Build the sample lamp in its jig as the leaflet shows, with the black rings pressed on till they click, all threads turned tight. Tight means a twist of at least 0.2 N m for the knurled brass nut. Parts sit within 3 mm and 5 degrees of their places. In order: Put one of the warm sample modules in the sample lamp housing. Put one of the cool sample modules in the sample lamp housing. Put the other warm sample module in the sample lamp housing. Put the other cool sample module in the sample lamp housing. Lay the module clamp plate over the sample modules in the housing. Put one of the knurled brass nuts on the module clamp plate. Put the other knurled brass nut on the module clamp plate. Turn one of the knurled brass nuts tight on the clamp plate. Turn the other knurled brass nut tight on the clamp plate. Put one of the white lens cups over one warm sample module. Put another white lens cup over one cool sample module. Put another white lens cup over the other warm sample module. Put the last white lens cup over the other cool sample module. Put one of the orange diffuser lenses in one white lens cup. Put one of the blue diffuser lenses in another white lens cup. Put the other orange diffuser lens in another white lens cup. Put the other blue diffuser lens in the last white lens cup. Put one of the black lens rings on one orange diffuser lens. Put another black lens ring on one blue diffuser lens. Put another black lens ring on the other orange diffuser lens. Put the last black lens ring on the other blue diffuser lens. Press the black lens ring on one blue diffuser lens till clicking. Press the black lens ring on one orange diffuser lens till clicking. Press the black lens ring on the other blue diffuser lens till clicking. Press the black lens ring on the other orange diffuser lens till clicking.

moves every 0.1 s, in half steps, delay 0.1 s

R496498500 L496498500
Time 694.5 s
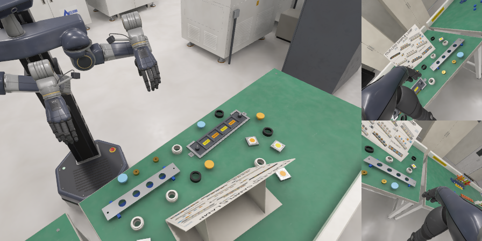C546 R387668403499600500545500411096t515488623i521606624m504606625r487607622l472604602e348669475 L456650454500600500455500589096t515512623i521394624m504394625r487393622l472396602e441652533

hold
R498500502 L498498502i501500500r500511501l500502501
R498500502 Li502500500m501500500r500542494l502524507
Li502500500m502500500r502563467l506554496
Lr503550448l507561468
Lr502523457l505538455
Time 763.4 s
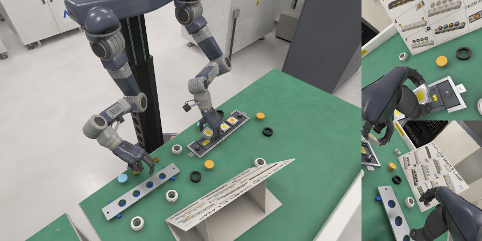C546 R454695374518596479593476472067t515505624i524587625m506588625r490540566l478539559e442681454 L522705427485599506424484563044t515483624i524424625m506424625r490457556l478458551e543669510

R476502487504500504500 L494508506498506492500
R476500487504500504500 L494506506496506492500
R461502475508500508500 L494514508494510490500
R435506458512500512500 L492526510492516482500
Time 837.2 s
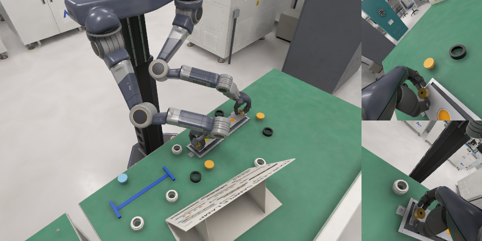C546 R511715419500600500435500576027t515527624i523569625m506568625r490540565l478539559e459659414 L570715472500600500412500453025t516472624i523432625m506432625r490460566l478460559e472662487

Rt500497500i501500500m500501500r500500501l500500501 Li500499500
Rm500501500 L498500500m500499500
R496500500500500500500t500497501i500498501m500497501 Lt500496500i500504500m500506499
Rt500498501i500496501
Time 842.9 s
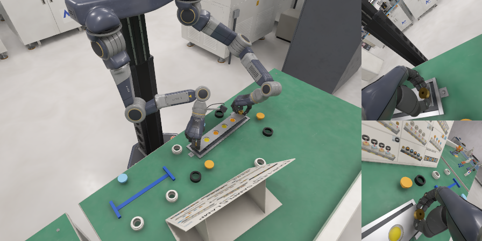C546 R511715420500600500469500405027t515525624i525566626m506567626r490543556l478542551e443678440 L570715473500600500584500445027t515475624i524432625m506433625r490457556l478458551e566649524

R498500500500498500500t500499500i499504500m500503500r500498504l500498504 L498498500500498500500t500503500i500497500m500496500r500501504l501502505
R496500500500486500500t500498501i499503500m500503500r500499507l501498505 L498498500500486500500r500503504l500501504
R496500500500468500500r500499505l500500503 L496498502500468500500r500501505l500501503
R496498500500442500500t500499500r500499505l500501503 L496498502500442500500r500501505l500500502e491516536
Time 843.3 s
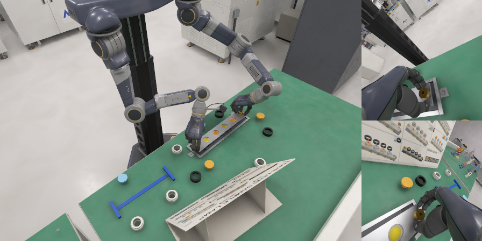C546 R511715419500600500477500403034t515522625i524571626m506571626r490541563l478539556e440679441 L570715473500600500588500452033t515477624i524429625m506429625r490460561l478460555e565650526

R496498502500418500500r500500502l500500502 L496498502500416500500r500499503
R496498502500408498500r500500501 L498498502500406500500r500500502l501500502
R498498502500406498500 L496498500500408500500r500500502e456538567
R498498500498410498500l501500501 L498498500500410498500l500500502
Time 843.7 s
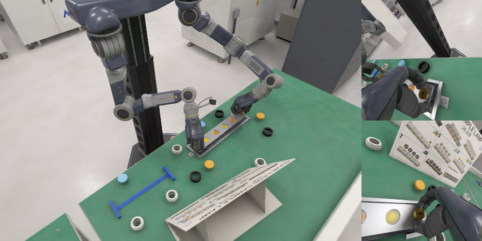C546 R511715420499600501538501407035t515522624i524572626m506572626r490540566l478540559e423683454 L570715473500600500599500513034t515478624i524429625m506428625r490460565l478460557e558658539

R498498498498414498500 L498498500500412498500l500500502
R498500498500416498500 L498498500500416500500
R498500498500416498500 L498498500498416500500e423542542
R498498498500414498500 L496500500500414500500
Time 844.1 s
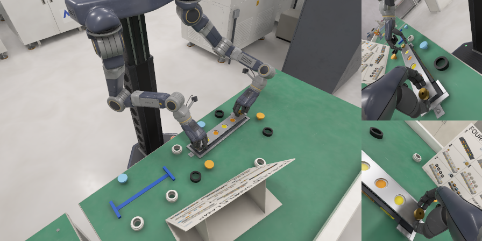C546 R511715420499600501587501450035t515522624i524572626m506572626r490540566l479540559e420682463 L570715473500600500570500572034t515478624i524429625m506428625r490460566l478460559e543667550

R496498498500410498500l500499500 L496500500500410500500
R496500498500410498500 L496500500500410500500
R498500500500422500500 L498498500500424500500
R498500500500438500500 L498498498500440500500e411530464
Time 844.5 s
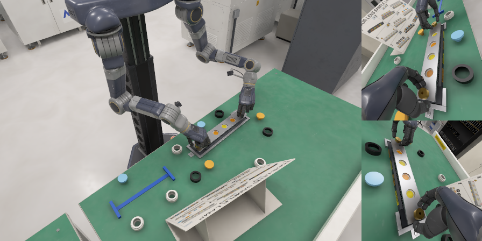C546 R511715420500600500599500514035t515522624i524572626m506572626r490540566l479539559e425682452 L570715473500600500509500600034t515478624i524428625m506428625r490460566l478460559e518678549

R498500500500444500500 L498498500502446500500e427520470
R498498500500456500500e513492448 L502494500502456498500e491492534
R498498502500470500500 L500496500500470498500e555460597
R498500502500478500500 L494504506500478500500e544466571
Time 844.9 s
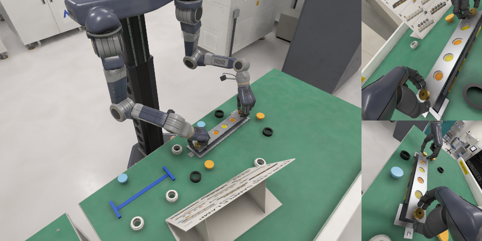C546 R511715419500600500587500550035t515522624i524572626m506572626r490540566l479539559e427681442 L570714472501600500472500596034t515478624i524428625m506428625r490460566l478460559e515676556

R498500502500480500500 L494502504500480502500e513486526
R498498500502480500500 L498500500500480500500e508490516
R498500500502480500500 L498498498500480500500e513488520
R498500500500480500500 L498498500500480500500e510490516
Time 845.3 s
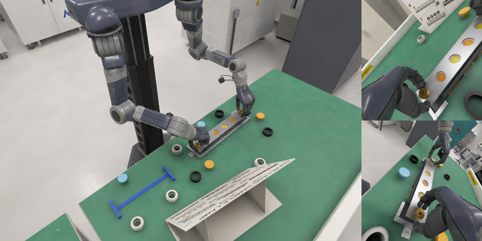C546 R511715420500600500578499563035t515522624i524572626m506572626r490540566l479539559e429680437 L570715473500600500457500590034t515478624i524428625m506428625r490460566l478460559e518673561

R498498502500480500500 L498498502500480500500e506494512
R498498502500480500500 L498498502500480500500e504496508
R498500500500474500500 L498500502500472500500e504498504
R498500500500450500500 L498500500500448500500e498504494
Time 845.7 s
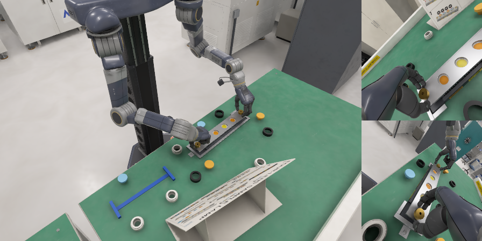C546 R511715420500600500566500575035t515522624i524572626m506572626r490540566l479539559e432678432 L570715473500600500443500582034t515478624i524428625m506428625r490460566l478460559e519672563

R498500500500428500500 L498500500500428500500e491516474
R498500498498416500500 L498498498500414500500e499522458
R498498500500410500500 L498498500502406500500e510524442
R498498502500420500500 L498498502500418500500e510522436
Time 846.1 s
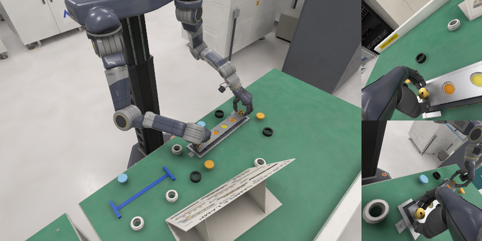C546 R511715419500600500516500599035t515522624i524572626m506572626r490540566l479539559e443669419 L570715473500600500408500539034t515478624i524428625m506428625r490460566l478460559e519676555

R498498500500438500500 L498500502500436500500e500520440
R498498502500448500500 L498498502502446500500e478522433
R498498502500450500500i500499500m500499500 L496498500502448500500t500498500i500502500m500502500
R498500500500454500500t501506499i500496499m500497499r500500499 L494502502502452500500t501495500r500500499e486512444
